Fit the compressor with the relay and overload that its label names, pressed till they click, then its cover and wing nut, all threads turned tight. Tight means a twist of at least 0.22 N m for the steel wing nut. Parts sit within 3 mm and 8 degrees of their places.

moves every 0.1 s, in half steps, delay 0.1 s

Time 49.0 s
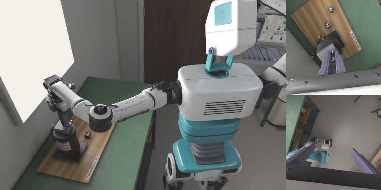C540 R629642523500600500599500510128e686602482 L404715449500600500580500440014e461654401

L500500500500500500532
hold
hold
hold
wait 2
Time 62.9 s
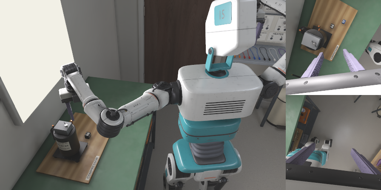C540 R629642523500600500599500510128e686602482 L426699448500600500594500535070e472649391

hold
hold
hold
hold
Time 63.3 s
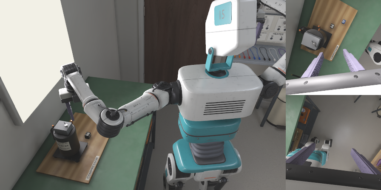C540 R629642523500600500599500510128e686602482 L426699448500600500594500535070e472649391

hold
hold
hold
hold
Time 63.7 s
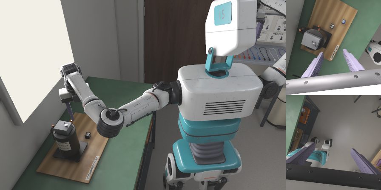C540 R629642523500600500599500510128e686602482 L426699448500600500594500535070e472649391

done
